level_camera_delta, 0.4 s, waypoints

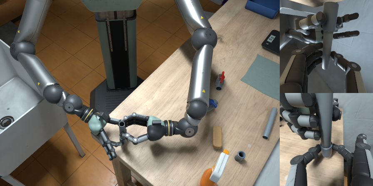R -68 892 404, 82 40 -42, -44 -4 -90, 21, tips 0 -20 144, 23 84 143, 0 18 146, -23 83 143. L -57 815 404, -100 -1 -4, 4 0 -100, 16, tips 0 18 145, 23 -16 147, 0 -16 147, -23 -16 146. Camera 940, 0 82 57, 100 0 0

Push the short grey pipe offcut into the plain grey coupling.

R500500500500500500485t500526488i500505496m500460477r500505496 L500508500500500500485t500485494i500509497m500509497r500508497
